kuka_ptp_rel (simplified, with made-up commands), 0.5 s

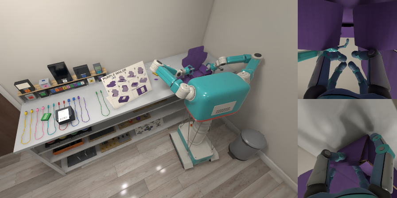R joints 80 81 -70 138 -118 71 163, 451 -252 60, 54 8 -83, -16 99 0, 24, tips 0 -13 117, 73 0 121, 0 25 122, -54 0 118. L joints 101 48 -109 114 100 27 -52, 452 -49 109, 20 -97 -11, 66 22 -72, 21, tips 0 22 118, 11 0 113, 0 -12 113, -12 0 113. Torso joints 298. Base. Camera -615 736 973, 66 -19 -73, -28 -96 0

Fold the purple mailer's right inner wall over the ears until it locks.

R: PTP_REL {A1 0.05, A2 -0.01, A3 0.04, A4 -0.13, A5 0.14, A6 -0.02, A7 -0.14}
R: GRIP(22.0)
L: PTP_REL {A1 0.00, A2 0.05, A3 0.09, A4 0.13, A5 0.36, A6 -0.03, A7 -0.38}
L: GRIP(77.5)
L: SET_thumb({thumb_x 0.0, thumb_y 37.6, thumb_z 11.3})
L: SET_index({index_x 50.2, index_y 0.0, index_z 22.0})
L: SET_middle({middle_x 0.0, middle_y -47.6, middle_z 21.7})
L: SET_ring({ring_x -47.2, ring_y 0.0, ring_z 21.6})
